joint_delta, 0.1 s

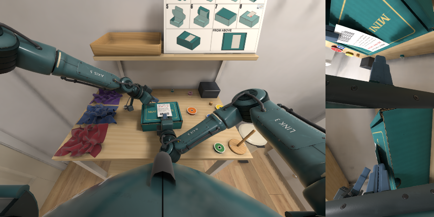R joints 78 11 -126 111 -9 -98 33, 473 -11 93, 97 7 -22, -22 -2 -98, 0. L joints 112 21 -142 93 -27 5 139, 562 36 128, 38 -59 -71, 84 54 1, 0. Torso joints 379. Base. Head 0 46. Camera 110 0 528, 70 0 -72, 0 -100 0

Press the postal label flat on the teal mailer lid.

R498497497495495496500500 L458434498458523454512500 B500500500
